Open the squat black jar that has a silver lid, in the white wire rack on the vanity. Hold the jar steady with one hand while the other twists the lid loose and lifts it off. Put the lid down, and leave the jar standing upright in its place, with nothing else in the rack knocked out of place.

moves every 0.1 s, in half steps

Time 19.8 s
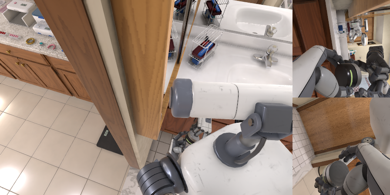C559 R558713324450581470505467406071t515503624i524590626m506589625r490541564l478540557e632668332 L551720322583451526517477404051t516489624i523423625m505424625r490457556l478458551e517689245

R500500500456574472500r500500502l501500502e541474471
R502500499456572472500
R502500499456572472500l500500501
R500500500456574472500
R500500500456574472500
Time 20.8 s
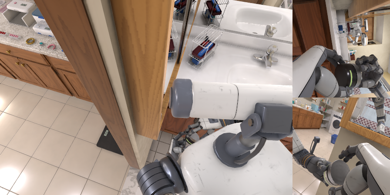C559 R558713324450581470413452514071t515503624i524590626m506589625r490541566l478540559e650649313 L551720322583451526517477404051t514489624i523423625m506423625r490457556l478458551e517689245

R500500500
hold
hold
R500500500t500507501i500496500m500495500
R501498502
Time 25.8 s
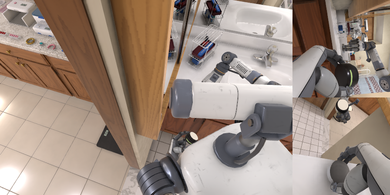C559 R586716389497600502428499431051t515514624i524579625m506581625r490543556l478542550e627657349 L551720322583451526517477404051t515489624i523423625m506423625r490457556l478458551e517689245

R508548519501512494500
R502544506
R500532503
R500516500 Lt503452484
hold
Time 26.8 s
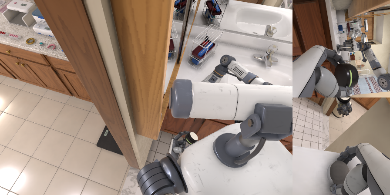C559 R587723391498600501426499433056t515510624i525580625m506582625r490543556l478542550e624660350 L551720322583451526517477404051t514489624i523423625m506423625r490457556l478458551e517689245

R499502498t500490499i500511500m500511500r500499502l500499501
R499496498t501478498i499525499m500525499r500498504l501498505
R499466498t500481499i499528497m501528498r500499503l500498504e519478499
R499434491498502501500t500491500i499513499m501515499r500499506l501498506
R492438461482512503500t500501501i500498501m500497500
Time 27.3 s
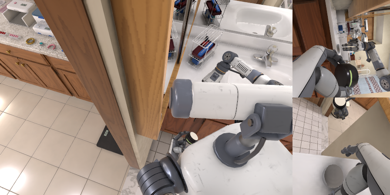C559 R586714389498600500425498434096t515490624i524607624m506610624r490541562l478539556e627656350 L551720322583451526517477404051t514489624i523423625m506423625r490457556l478458551e517689244

R484462428462522505500i500493502m500491501r500499505l501499504
R470482409447530508500i500495501m500493501r500500502
R458496400440534508500r500500502
R452500394438536509500
R455500397441536510500
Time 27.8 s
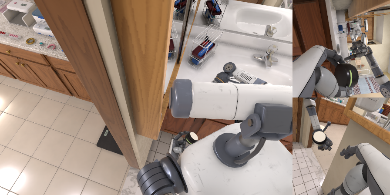C559 R575710362483587454412465468093t515493624i524601625m506601625r490540566l479539559e633658342 L551720322583451526517477404051t514489624i523423625m506423625r490457556l478458551e517689245

R456500404443534509500 Lt506452484
R460502413449530507500
R465502422456526507500
R472500432463522507500e513508466
R477500443467518506500e510506473
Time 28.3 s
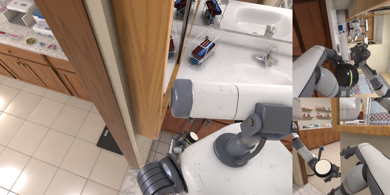C559 R564709340462559429412454509093t515493624i524601625m506601625r490540566l479539559e638662331 L551720322583451526517477404051t515489624i523423625m506423625r490457556l478458551e517689245

R480502455473516504500
R490502475487510502500
R497500492496502501500
hold
hold
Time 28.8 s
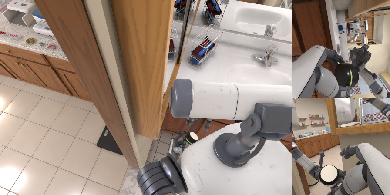C559 R562709335457552426413454518093t515493624i524601625m506601625r490540566l479539559e639663328 L551720322583451526517477404051t515489624i523423625m506423625r490457556l478458551e517689245

R492508489t500505500i500495500m500495500
R487514478
R482518471501500502500t500505500i500495500m500495500
R482520471t500504500i500495500m500495500
R483518473t500505500i500495500m500495500
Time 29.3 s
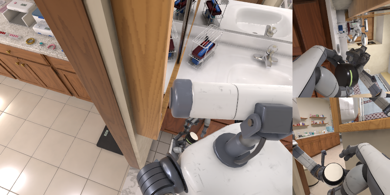C559 R558713329457552426413453518078t515500625i524593625m506594625r490540566l479539559e638666325 L551720322583451526517477404051t515489624i523423625m506423625r490457556l478458551e517689245

R485516476i500495500m500495500
R486512480t500504500i500495500m500495500
R488510484t500504500i500495500m500495500
Rt500504500i500495500m500495500
R499502498t500504500i500495500m500495500
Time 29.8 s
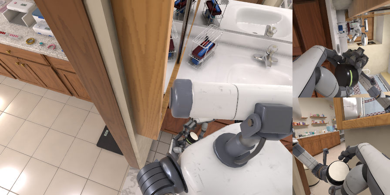C559 R555716325457552426413453518064t515506624i524585625m506586625r490540566l479539559e636668323 L551720322583451526517477404051t515489624i523423625m506423625r490457556l478458551e517689245

R500500500t500504500i500495500m500495500
Rt500504500i500495500m500495500
Rt500504500i500495500m500495500
Rt500504500i500495500m500495500
Rt499500500i500499500m500499500
Rt501518498i499492499m500492498r500500499l500501499
Rt502536493i499484497m500484495r500500497l500500498
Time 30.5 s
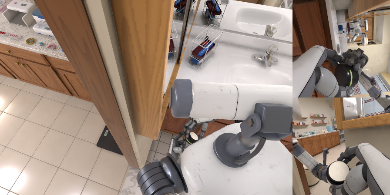C559 R555716325457552426413453518054t515510624i524579625m506579625r490540566l479539559e636668323 L551720322583451526517477404051t515489624i523423625m506423625r490457556l478458551e517689245

Rt504548486i498477495m499478493l501500497
Rt504546486m499478493r500500497l501500497
Rt504548484i498475494m499476492r500500497
Rl500500498
Rr500500497l500500498 Lt503452484
Lt502463491i499518496m500518494
Rr500500497l500501498 Lt500487499i499506499m500506499
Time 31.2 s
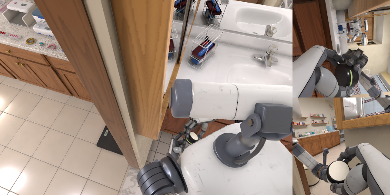C559 R555716325457552426413454518051t515512625i524578625m506579625r491540560l479539554e636668323 L551720322583451526517477404051t515489624i523423625m506423625r490457556l478458551e517689245

L499502498t500501500i500499500m500499500
Lt500503500i500497500m500497500
Rt505547484r499501499l500501499 Lt500504499i500495500m500495500
Lt500514499i500483500m500484500r500502504l501502504
R502496503 L496502498t500517499i500480500m500479500r500501504l500501503
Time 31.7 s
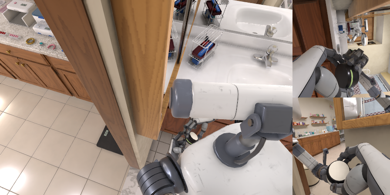C559 R555716325457552426413453518051t515512625i524578625m506579625r490541557l478541552e636668323 L550721322583451526517477404066t515496624i523414626m506415626r490458557l478459552e517689245

R513476518500502500500i497474494r500501499l500501499 L478512493t500512500i500486500m501485500r500502507l501502506
R523454540500506497500 L460522489t500503500l500500503
R525440566499510496500 L455526485t500499501r499500504l500500503
R520436587498514497500r500501499 L458524486t500498501r500500502l500500502
R516434599498516497500 L462520488r500500502
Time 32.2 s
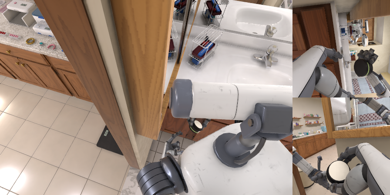C559 R560704339453553429414455524051t515512625i524578625m506579625r490542556l478542551e641660327 L541726319583451526517477404091t515507624i523400626m507401626r490459564l478460558e512691248

R514436600498518494500e503482518 L471516491i501500500
R514434603498518494500e495496511 L484510494r500500501l501500501
R514436603498518494500e490502517
R514436603497518495500 Ll500501501
R514434603498518497500
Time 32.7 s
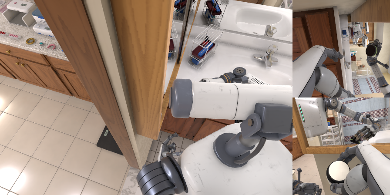C559 R564685367444554437417460539051t515512625i524578625m506579625r490542556l478542551e640657333 L537728318583451526517477404090t515506625i524400626m507401626r490459566l479461559e509691250

R514434600499516496500
R513434601498518494500
R512434604498520494500
R514438603499522491500
R516440606496532488500
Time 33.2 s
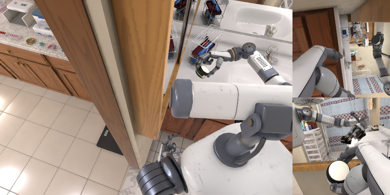C559 R569667395437556446423465554051t515512625i524578625m506579625r490542556l478542551e634652346 L537728318583451526517477404090t515506625i524400626m507401626r490459566l478461560e509691250

R518450605495544486500
R520462598493556483500e511462509
R521474593491564480500e525456494
R519484579491566477500
R516490572491566477500
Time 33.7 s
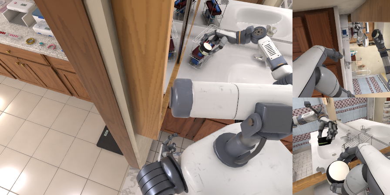C559 R574658421427564476456483588051t515512625i524578625m506579625r490542556l478542551e636643348 L537728318583451526517477404090t515506625i524400626m507401626r490459566l478461560e509691250

R515494563491566477500
R512496558492564479500
R509496557492564479500
R507498559491564480500
R507504559491562480500
